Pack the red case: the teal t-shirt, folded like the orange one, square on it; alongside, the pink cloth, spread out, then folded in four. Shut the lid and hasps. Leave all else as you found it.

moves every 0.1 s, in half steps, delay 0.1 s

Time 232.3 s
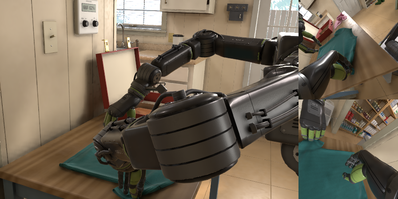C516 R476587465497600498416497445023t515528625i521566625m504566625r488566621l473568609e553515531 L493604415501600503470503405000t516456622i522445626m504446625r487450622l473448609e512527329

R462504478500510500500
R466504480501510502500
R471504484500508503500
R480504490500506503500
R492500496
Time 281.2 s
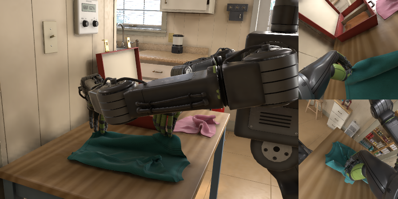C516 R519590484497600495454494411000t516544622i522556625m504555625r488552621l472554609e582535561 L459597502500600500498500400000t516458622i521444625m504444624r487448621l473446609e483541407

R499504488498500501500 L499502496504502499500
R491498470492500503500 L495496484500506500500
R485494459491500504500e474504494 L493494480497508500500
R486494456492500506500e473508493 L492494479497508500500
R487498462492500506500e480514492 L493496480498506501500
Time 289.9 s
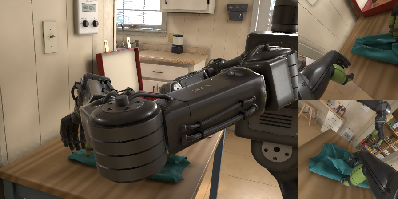C516 R506600473489597479457476413056t515511625i521582626m504582625r487582621l472585609e575546556 L457581431498600503554504416027t515474625i521432626m504432626r487431621l472430609e493531336

R498502487498502501500
R499500486
R498498484
R497496482e481498494
R496496481500500500500
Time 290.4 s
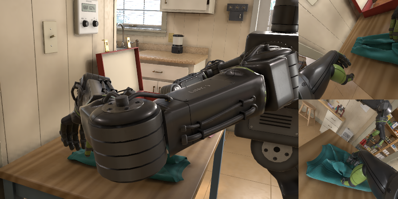C516 R505600469489597478455476414056t515511625i521582626m504582625r487583621l472585609e572548554 L457581431498600503554504416027t515474625i521432626m504432626r487431621l472430609e493531336

R496494478
R496494478
R496490478
R496488478
R496484478
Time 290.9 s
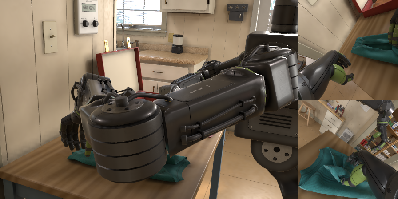C516 R504599463489597478455476414056t515511625i521582626m504582625r487583621l472585609e567548552 L457581431498600503554504416027t515474625i521432626m504432626r487431621l472430609e493531336

R496484478
R494486477
R494490477
R491492474
R491494474
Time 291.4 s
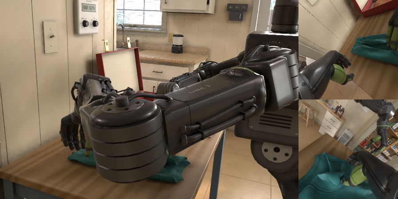C516 R502596457489597479455476414056t515511625i521582626m504582625r487583621l472585609e562549549 L457581431498600503554504416027t515474625i521432626m504432626r487431621l472430609e493531336

R491496474
R491496474
R491496477
R493494480t500501500m500499500r500496500l500496500
R495492486502502499500i500499500r500499500l500499500
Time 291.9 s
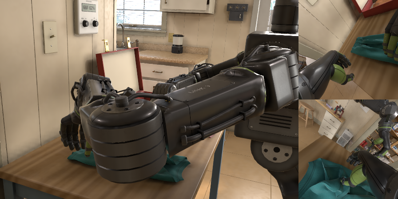C516 R499595450489597479455476414056t515511625i521582626m504582625r487583621l472585609e556551545 L457581431498600503554504416027t515474625i521432626m504432626r487431621l472430609e493531336

R497488490503504498500i500500499r500497500l500497500
R499484491t500505500i500497500m500499500r500496500l500496500
R501480492504502499500t500500499i500499500r500499500l500499500
R503480493504504499500t500504499i500497500m500498499r500496500l500497500
R503478493503504498500t500499500i500499500m500499500r500502500l500502500
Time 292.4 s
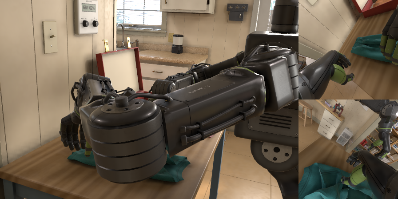C516 R497592447490598481453479414051t515514625i521580625m504581625r488578621l472580609e552550542 L457581431498600503554504416027t515474625i521432626m504432626r487431621l472430609e493531336

R504478495l500502500
R503478498502502499500t500499500
R503480498503502500500
R503484498503502500500
R503490500502500499500
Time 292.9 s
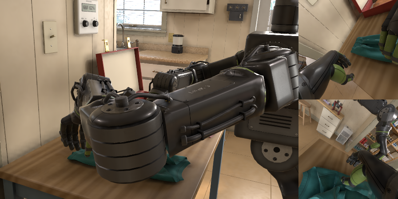C516 R498587445491598484450482415051t515514624i521579625m504580625r487580621l472582609e549548541 L457581431498600503554504416027t515474625i521432626m504432626r487431621l472430609e493531336

hold
hold
hold
hold
R509496516500506500500t500502500i500499500m500499500r500499500l500499500e510492510 L510498503
R517492530502514499500t500506500i500497500m500498500r500498500l500497500 L518498504500502500500
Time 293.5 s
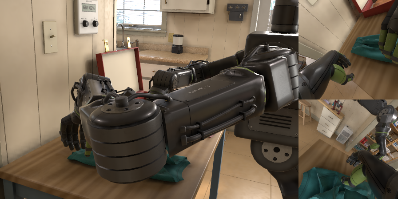C516 R498586445491598485450483415051t515514624i521579625m504580625r487580621l472582609e549547541 L457581431498600503554504416027t515474625i521432626m504432626r487431621l472430609e493531336

R520490542503518498500t500503500m500497500 L527500507
R524490550503520498500t500505500i500497500r500496500l500497500 L534500510499502498500t500499500i500501500m500501500r500501500l500501500
R525490551505524496500t500501500i500498500m500497500 L538502512499502498500
R526492553505526496500t500505500i500497500m500499500r500496500l500496500 L542504514500502500500t500498500i500502500
R525494551505528496500t500502500i500497500m500496500 L548504515500504500500t500499500i500501500r500501500
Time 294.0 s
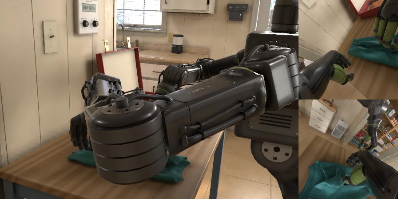C516 R503584457491599489436486425042t515519624i521576625m504576625r488576621l472578609e558545548 L464581433498600503553503415026t515474625i521433626m504433625r487432621l472430609e493532336

R524496550504530495500t500503500m500498500r500496500l500496500 L553504519m500501500l500501500
R522498544504530495500i500497500m500496500 L557506521500502500500
R520500538505528496500t500504500m500499500r500496500l500497500 L558508522t500499500
R519504533505528496500t499503500i500496500m500496500 L562512524
R517508530502526496500t500503500i500498500m500498500r500497500l501497500 L563514526r500501500e486516528
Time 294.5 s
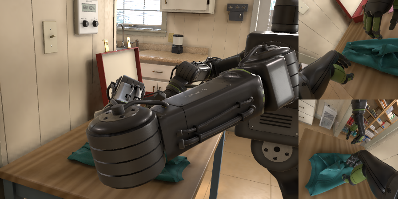C516 R508584470493600495417491445034t516523624i521571625m504572625r488571621l472573609e568545554 L478584438498600503551503414024t515473625i521434626m504434625r487433621l472431609e492535338

R514514527502524496500t500502500i500497500m500496500 L564514528
R514518522502524496500t500504499m500499499r500498500l500497500 L564514528
R512518516500522497500t500502500i500497500m500497500 L560516525
R511518512502518499500t500504500m500499500r500498500l500498500 L555514525i500501500m500501500l500501500
R507516507502516499500t500501501i500498500m500497501e500508497 L547512520
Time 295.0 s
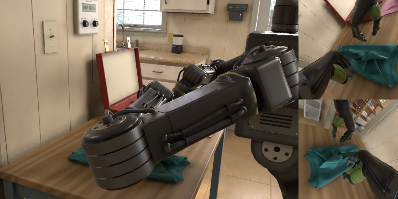C516 R512588477496600497406495466025t515528624i521567625m504568625r488567621l472569609e573548555 L495588445499600503551503414023t516472625i521434626m504434625r488434621l472431609e489542348

R505512504502512499500t500504499i500497499m500499499 L539510516
R504506502502506499500t500499500i500499500m500499500 L523506508
Rm500499500
L502498499
hold
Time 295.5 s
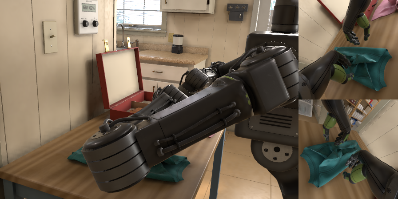C516 R513591478496600499403496475022t515529624i521565625m504566625r488566621l472568609e573549554 L503591449499600503551503414023t516472625i521435626m504435625r488434621l472432609e487548354

hold
hold
B496500500
B483502500
R505496496 B469503500
B462504499
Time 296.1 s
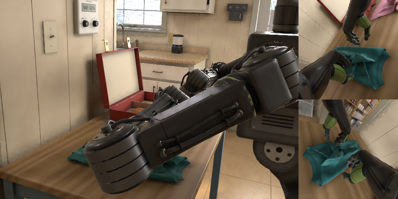C516 R516591477497600499403497474022t515528624i521565625m504565625r488566621l472568609e576549553 L505591447499600503551503414023t516472625i521435626m504435625r488434621l472432609e490547353

B465504499
B478502500
hold
hold
hold
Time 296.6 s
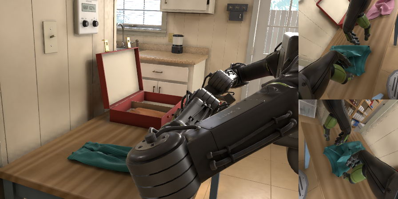C516 R529590469496600499403496474022t515528624i521565625m504565625r488566621l473568609e589550546 L519590440498600503551504414022t516472625i521435626m504435625r488434621l472432609e503547346

hold
hold
hold
hold
hold
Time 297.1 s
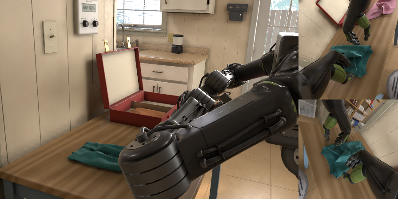C516 R529591470496600499403496474022t515528624i521565625m504565625r488566621l473568609e588549546 L518590441498600503551504414022t516472625i521435626m504435625r488434621l472432609e502547346

hold
hold
R503510498 L504510499
R502522496 L504522499
R500532497 L502532503
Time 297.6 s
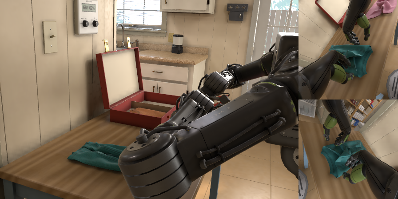C516 R528593470497600499403497474022t515528624i521565625m504565625r488566621l473568609e588550546 L517593441499600503551503414022t516472625i521435626m504435625r488434621l472432609e503548346

R498536497 L501536504
R500534497 L501534502
R500526497 L503528500
R500514497 L503514500
hold
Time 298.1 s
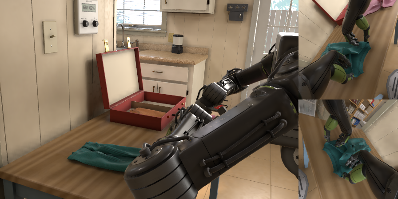C516 R527601470497600499403497475022t515528624i521565625m504565625r488566621l473568609e590555544 L517601442499600503551503414022t516472625i521435626m504435625r488434621l472432609e505553346

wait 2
R502500499 L500500500
R502504499 L500504500
R502508499 L502508499
R503510500 L502508499
R503508500 L502508499
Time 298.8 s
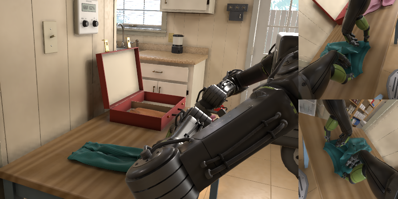C516 R527603469497600499403496474022t515528624i521565625m504565625r488566621l473568609e591555544 L517603442499600503551503414022t516472625i521435626m504435625r488434621l472432609e505554346

R503508500 L503508498
R502510499 L503510498500500503500
R502510499 L502510499
R502508499 L500508500
R502496499 L502498499
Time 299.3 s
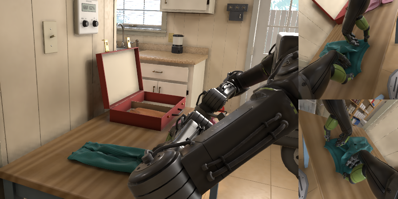C516 R527606469496600499403496474022t515528624i521565625m504565625r488566621l473568609e592557544 L517605442497600503551504414022t515472625i521435626m504435625r488434621l472432609e506555346

Ri500501500 Lt500499500
Rm500501500
hold
Lm500499500
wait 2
R502502499 L500500500
R502504499 L500502500
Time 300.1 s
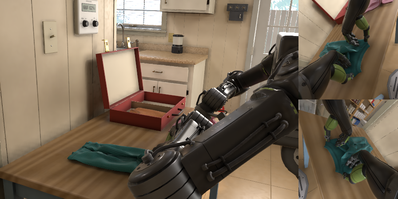C516 R527605469497600499403496474022t515528624i521565625m504566625r488566621l473568609e591557544 L517605442497600503551504414022t515472625i521435626m504435625r488434621l472432609e506555346

R502504499
L502502499
L502504499
R502504499
Li500499500m500499501
Rt500501500r500495500l500495500 Lt500499499i500501499r500505500l500505500
R500502500t501508498i500497499m500499500 L500502500t501492498i500505499m500501500r500507500l500506500
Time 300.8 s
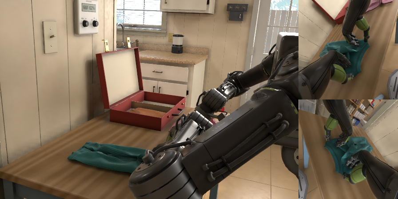C516 R527606469496600499403496474022t515528624i521565625m504565625r488566621l473568609e592557544 L517605442497600503551504414022t515472625i521435626m504435625r488434621l472432609e506555346

R497502500t501515496i500493498m500497499 L500502503t501485496i500508498m500503499
R496504498t502517495i500492498m500496499 L500504503t502482495i500509498m500504499
R498502497t501512496i500493498r500499500l500499500 L500502503i500507498m500503499l500501500
R499502498m500498500r500498500l500498500 L500502503i499505498m500503499r500501500l500502500
R499502498t500504499i500495499m500498500 Lt500495499i499505499r500502500
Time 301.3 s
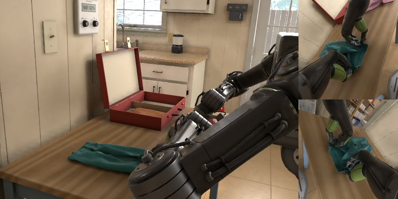C516 R526606469496600499403496474002t517543620i521559623m504561623r488561621l472563609e591557543 L517605443497600503551504414000t517456620i521443624m504439624r488441621l472438609e506556347

R497502500t500505499r500498500l500498500 L501502502t500495498m500502500l500502500
R497502500m500498500 L500502503t501494498i500505499m500502500l500502500
R497504500t500507498i499495499m500498500r500498500l500498500 L498502501i500506498m500502500r500502500l500502500
R497504500i499494499m500498500l500498500 L498504501t501494498m500502500
Rm500498500r500498500l500498500 Ll500502500
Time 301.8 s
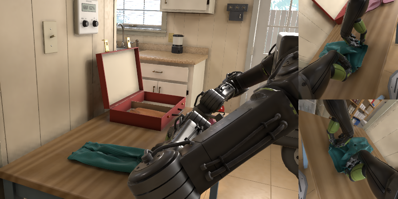C516 R525606469496600499403496474000t516543621i521557624m504559623r488558621l472560609e590558543 L516606444497600503551504414000t516454620i521445623m504442623r488443621l472441609e506556348

Rt501509497i500494498m500498500l500498500 Lt501494498
Rm501497500r500498500 Li500505499m500501501r500501501
R500502500i500494498
Rt501510496l500499500 Lt501493497i500506498m500502500l500501500
R500504500i500493498m500497499 Lr500501500
Rr500499500l500499500 Li499506498l500501500
R503504500
Rt500511496m500497499
Ri499493497l500499500
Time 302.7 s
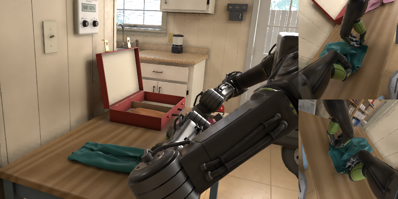C516 R525606469496600499403496474000t516542622i521557624m504557624r488554621l472556609e590558543 L516605444497600503551504414000t515454620i521446624m504444623r488446622l472444609e506556348

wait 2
R500494503 L499494498499500498500
R498484504i500492498 L496484498
R495474504 L493474500t502493498l500501500
R492466503502500499500m500496499r500499500 L491466501i500507497m500501500r500501500
R491462504t501511496i499491497 L490460503499500498500
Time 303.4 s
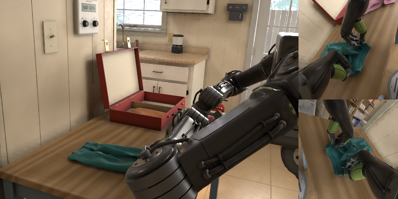C516 R524603469497600499403496474000t516543622i521557625m504557624r488554621l472555609e589556543 L515603444498600503551503414000t515453620i520445624m504445623r488446622l472445609e505554348

R486460505499500498500l501499500 L485460503t502492497i500508497m500502500r500501500
R479456508498500497500t501512496r500499500 L479456505499500496500r500501500l500501500
R480462507499500496500t501512495m500496498 L479462505t500505504i500502501m500502502r500505500l500506500
R490480503m500495498l500499500 L488480504499500498500r500505500
Rt501512495i500490496r500499500 Lt500503503i499504500m500503501r500501500l501500500
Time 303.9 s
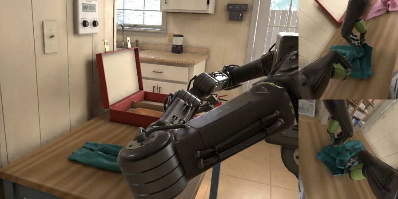C516 R520593471499600499403499474000t516543622i521557625m504557625r488552621l473554609e584551544 L510592445501600502551501414000t515454622i522445625m504446624r488449622l472447610e501548349

Lt501498499i499504499m500502499
Lt502489495i499508497m500504498
L502498499t502488495r500499500
Lt501497499i500504499m500501500
Li500503499
hold
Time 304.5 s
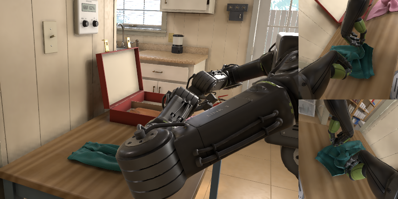C516 R519592471499600499403499474000t516543622i522556625m504555624r488552621l473554609e584550544 L510592445501600501551501414000t514456624i521447626m504448625r488450622l473447610e501547349

hold
Lt501497499
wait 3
R504502499 L505500496t501497499
R509508499501500502500 L507500493501500502500t501500500i500501500m500499500r500498500l499498500
R510514497 L507502490502500503500t501506500i500495500m500494500r500493500l500495500
R513516498500500503500 L510504490502500503500t501508500i500494500m500494500r500492500l499492500
R515518497501500504500 L511506492502500503500t501511501i500488501m500490501r500492499l500490500
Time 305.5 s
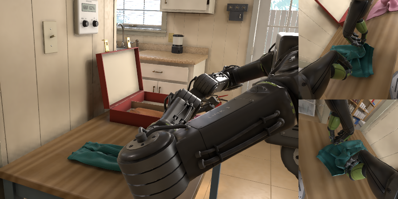C516 R521595471499600499403499474000t516543622i522556625m504555624r488552621l473554609e585551544 L511592444500600502551502414000t515460624i521445626m504445625r488445622l473444610e502548348

R516518498501500504500 L511508495t500506501i500495500m500495501r500494500l500494500
R518520497 L511508495t500507500i500494499m500493500r500493500l500493500
R518518497 L511508495
R518518497 L510510497t500505500i500496500m500495500r500495500l500495500
R516516498 L510510497t500504500i500496500m500496500r500496500l500497499
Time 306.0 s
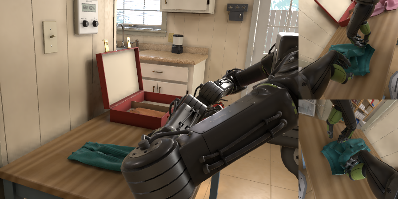C516 R525601471496600499403496474000t516543622i522556625m504555624r488551621l473554609e590555544 L513595442498600503551504414021t515471624i521435625m504435625r488435621l472432610e504550346

R514512499 L509508499
R512508499 L507504500l500499500
L504502499
hold
hold
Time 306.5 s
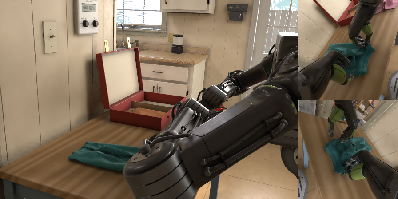C516 R527603470496600499403496474000t516543622i522556625m504555624r488551621l473554609e592556544 L515597442498600503551504414027t515474624i521432625m504432625r488432622l472430609e504552346

hold
L505508504498492501500
L507518510498484501500t500501500l500499500
L508522511500482500500
L507520510501484502500
L504512505500490503500
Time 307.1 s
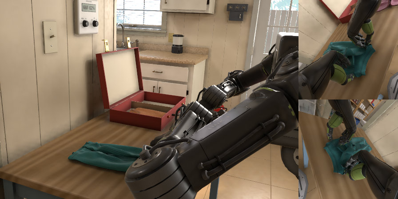C516 R527603470497600499403496474000t516543622i522556625m504555624r488551621l473554609e592556544 L516600444498600503559503419028t515474624i521432625m504432625r488432622l472429609e505556350

hold
L502498499
R502500499
hold
L502502499
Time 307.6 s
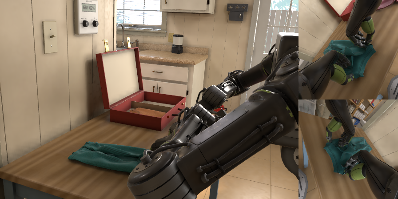C516 R527604470497600499403496474000t516543622i522556625m504555624r488551621l473554609e592556544 L516602445497600502563504422028t515475624i521432625m504432625r488432622l472429609e506558352

L502506499
L502508499502500499500
L502508499
L502508499
L502506499
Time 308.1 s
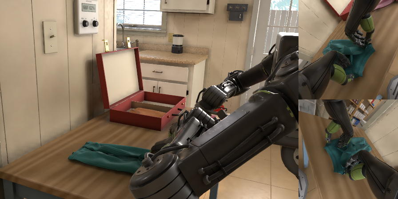C516 R527604470497600499403496474000t516543622i522556625m504555624r488551621l473554609e592556544 L516604445498600503563504422028t515475624i521432625m504432625r488432622l472429609e506559351

L502508499
L502508499
L502498499
Li500499501
hold
